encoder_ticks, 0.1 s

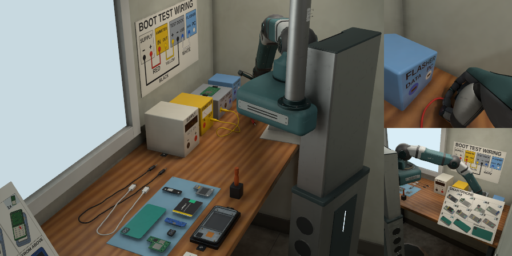R joints 41 91 52 -7 36, 633 -461 837, 39 13 -91, 36 -93 2, 0, tips 18 38 106, 19 51 107, 7 44 67. Torso joints 835. Base. Camera -764 1199 1755, 66 -61 -45, -69 -72 -4
2518,3080,2635,1973,2454,0,18,38,106,19,51,107,7,44,67,835,0,0,2048

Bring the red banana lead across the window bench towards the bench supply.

2519,2985,2763,1943,2406,0,18,45,102,20,44,104,7,44,64,835,0,0,2048
